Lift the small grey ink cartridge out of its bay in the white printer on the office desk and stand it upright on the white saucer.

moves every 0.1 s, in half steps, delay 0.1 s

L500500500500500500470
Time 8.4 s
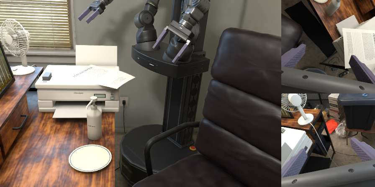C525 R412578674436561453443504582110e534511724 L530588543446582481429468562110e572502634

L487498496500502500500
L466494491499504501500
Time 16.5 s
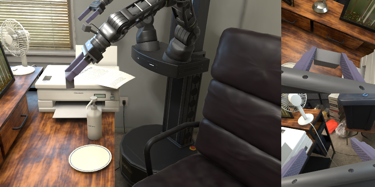C525 R412578674436561453443504582110e534511724 L437595481432571479470500595059e542523552

L560506413499492501500
L560516413500492500500
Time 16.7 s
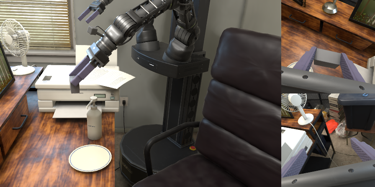C525 R412578674436561453443504582110e534511724 L444595471433570477468500595059e544526549

L556536423500492500500
L548560432499492501500
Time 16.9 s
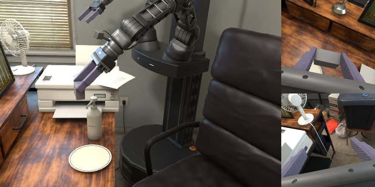C525 R412578674436561453443504582110e534511724 L451597461434571475465500594059e544530545

L537580449499492501500
L527594468500492500500
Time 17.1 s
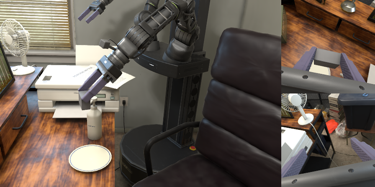C525 R412578674436561453443504582110e534511724 L456604453434570473462500593059e545536541

L516600482500492500500
L507604496499492501500
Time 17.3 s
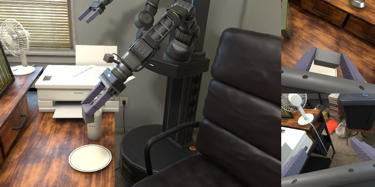C525 R412578674436561453443504582110e534511724 L459614449435570472460500591059e545541538

L501602504497492500500
L499594510499494499500
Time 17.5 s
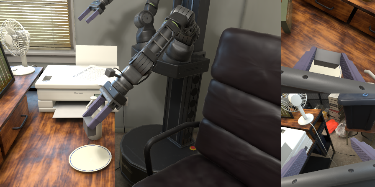C525 R412578674436561453443504582110e534511724 L460626448436570470457500590059e545547536

L494582514
L496570513500498500500
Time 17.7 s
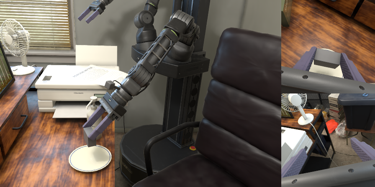C525 R412578674436561453443504582110e534511724 L460637449437570468455500589059e544551535

L497552511
L499536510
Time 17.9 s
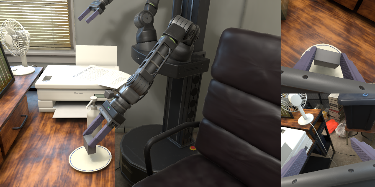C525 R412578674436561453443504582110e534511724 L459646450437571467454500589059e544556533

L500520506
hold
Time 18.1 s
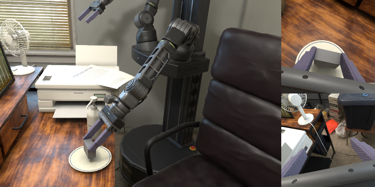C525 R412578674436561453443504582110e534511724 L459650451437570467454500589059e544559533

hold
hold
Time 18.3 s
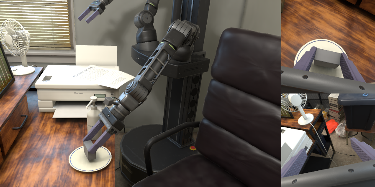C525 R412578674436561453443504582110e534511724 L459651451437570467454500589059e544560533

hold
L500498503
hold
L499496504
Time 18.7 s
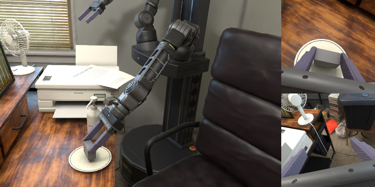C525 R412578674436561453443504582110e534511724 L458651452437570467454500589059e544560533

L500496503
hold
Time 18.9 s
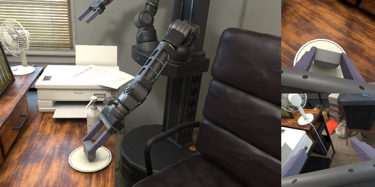C525 R412578674436561453443504582110e534511724 L458651452437570467454500589059e544559533

hold
hold
L504500499
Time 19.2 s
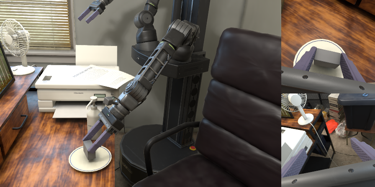C525 R412578674436561453443504582110e534511724 L458651452437570467454500589059e544559533

L506504497
L507506496
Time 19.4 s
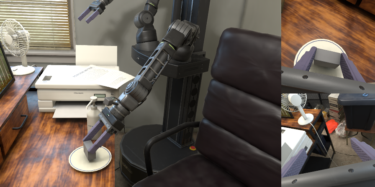C525 R412578674436561453443504582110e534511724 L459652451437571467454500589059e544560533

L503506497
L500506500
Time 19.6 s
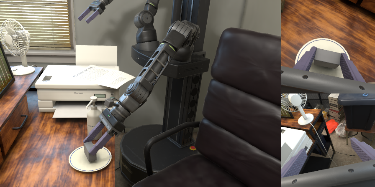C525 R412578674436561453443504582110e534511724 L459653451437570467454500589059e544561532

L500506503
L501504501
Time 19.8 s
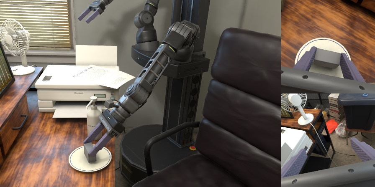C525 R412578674436561453443504582110e534511724 L459654451437570467454500589059e544562532

L501504501
L501504501
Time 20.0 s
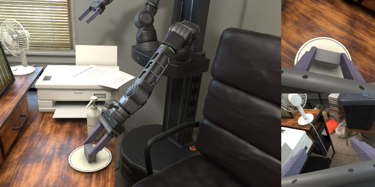C525 R412578674436561453443504582110e534511724 L459654451437570467454500589059e544562532

hold
hold
L501498501
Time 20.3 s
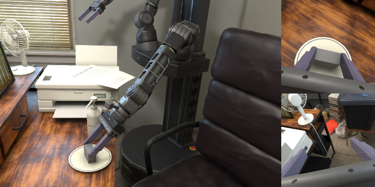C525 R412578674436561453443504582110e534511724 L459654451437570467454500589059e544563532

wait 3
L500498500500500500523
hold
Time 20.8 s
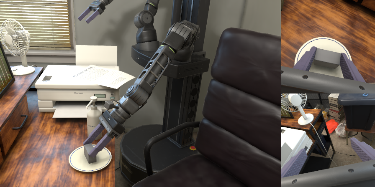C525 R412578674436561453443504582110e534511724 L459654451437570467454500589059e544563532

hold
hold
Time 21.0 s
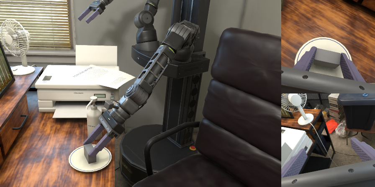C525 R412578674436561453443504582110e534511724 L459654450437571467454500589059e543563532

hold
hold
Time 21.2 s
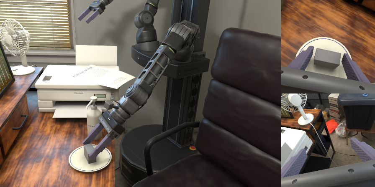C525 R412578674436561453443504582110e534511724 L459655450437571467454500589077e543563532

L503496503
L508488506
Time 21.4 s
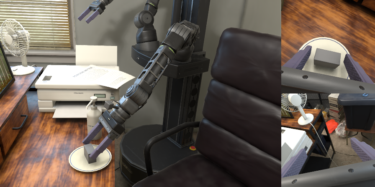C525 R412578674436561453443504582110e534511724 L459655450437571467454500589082e543563532

L516476510
L525460514
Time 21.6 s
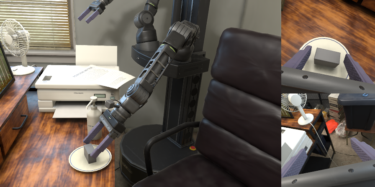C525 R412578674436561453443504582110e534511724 L460653451437570467454500589082e544562532

L532448519
L534442520
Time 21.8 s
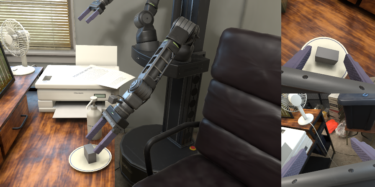C525 R412578674436561453443504582110e534511724 L463648453437570467454500589082e547556532

L534442517
L528450514
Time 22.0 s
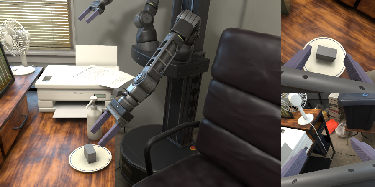C525 R412578674436561453443504582110e534511724 L467642455437570467454500589082e551549534

L521462513
L514478509
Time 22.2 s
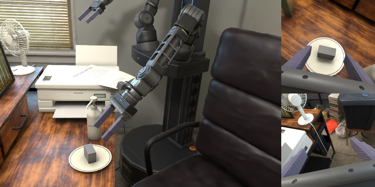C525 R412578674436561453443504582110e534511724 L470637456437570467454500589082e554544535

hold
L501498501
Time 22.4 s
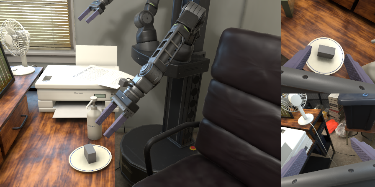C525 R412578674436561453443504582110e534511724 L471635457437570467454500589082e556541536

hold
hold
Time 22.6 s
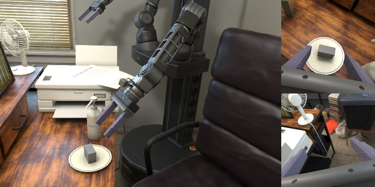C525 R412578674436561453443504582110e534511724 L471635457437571467454500589082e556541536

hold
hold
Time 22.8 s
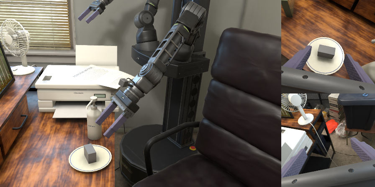C525 R412578674436561453443504582110e534511724 L471635457437571467454500589082e556541536

hold
hold
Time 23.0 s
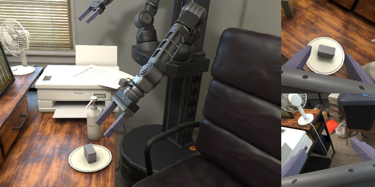C525 R412578674436561453443504582110e534511724 L471635457437571467454500589082e556541536

hold
hold
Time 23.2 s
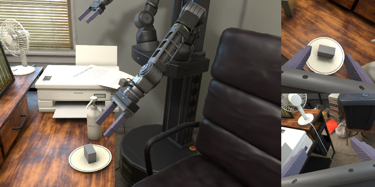C525 R412578674436561453443504582110e534511724 L471635457437571467454500589082e556541536

done
